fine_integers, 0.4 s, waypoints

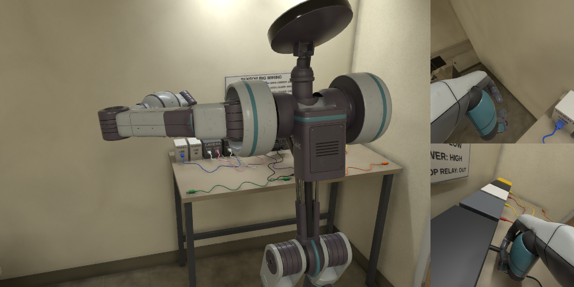R 843 -296 40, 16 -2 -99, -9 -100 0, 0, tips 23 47 134, 27 66 137, 9 55 79. L 723 383 219, 25 -7 -97, -28 -96 -1, 4, tips 24 -41 133, 27 -76 136, 8 -54 93. Base. Camera -950 515 817, 91 -21 -36, -23 -97 -2
84285,-29641,3990,31191,-1372,2583,0,2287,4688,13398,2748,6581,13661,872,5520,7942,72325,38322,21894,30542,-4429,4050,432,2430,-4052,13336,2662,-7611,13550,828,-5436,9296,0,0,0

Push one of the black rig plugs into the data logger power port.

85330,-29510,4114,31203,-1318,2683,11,2461,5535,12962,2908,5733,13182,867,5505,8002,72399,38345,21802,30538,-4430,4035,446,2460,-3992,13335,2652,-7640,13537,799,-5473,9260,11,1,3
